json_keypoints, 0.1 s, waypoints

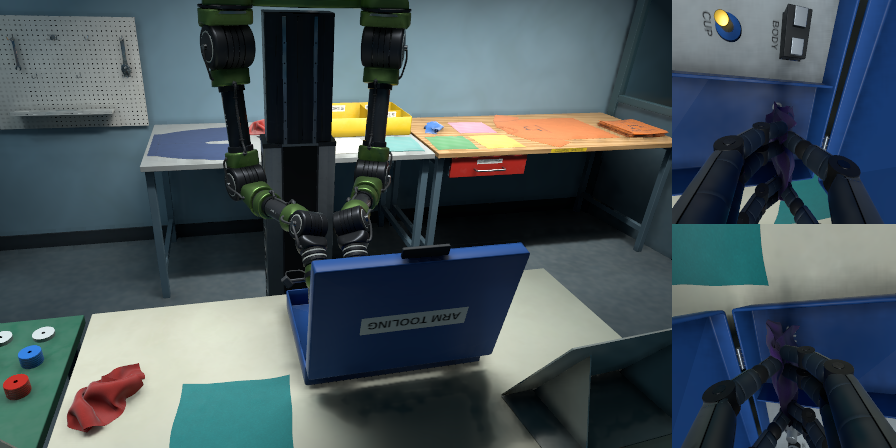R 582 -47 113, 21 6 -98, -98 -1 -21, 0, tips 0 -11 145, 12 4 146, -12 3 147. L 581 34 114, 21 -5 -98, 98 1 21, 0, tips 0 7 145, 12 -5 146, -12 -5 146. Base. Camera 1544 -248 864, -87 21 -44, 22 98 3
{"right": {"points": [556.4, -54.5, 230.3, 591.3, -47.3, 115.3, 571.8, -47.6, 111.1], "thumb": [0.0, -11.2, 145.1], "index": [11.5, 4.3, 145.6], "middle": [-11.5, 3.2, 147.3]}, "left": {"points": [555.7, 40.7, 230.8, 590.3, 34.4, 115.6, 570.8, 34.1, 111.5], "thumb": [0.0, 6.5, 144.6], "index": [11.5, -5.0, 145.8], "middle": [-11.5, -5.4, 146.2]}, "base": [0.0, 0.0, 0.000]}

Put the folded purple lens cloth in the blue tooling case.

{"right": {"points": [538.0, -55.2, 211.7, 573.0, -48.3, 96.7, 553.4, -48.5, 92.4], "thumb": [0.0, 19.7, 125.9], "index": [11.5, -17.5, 132.8], "middle": [-11.5, -22.8, 131.4]}, "left": {"points": [537.2, 41.2, 212.2, 571.7, 34.8, 97.0, 552.1, 34.6, 92.9], "thumb": [0.0, -22.5, 125.7], "index": [11.5, 17.2, 133.8], "middle": [-11.5, 18.5, 133.1]}, "base": [0.0, 0.2, 0.000]}
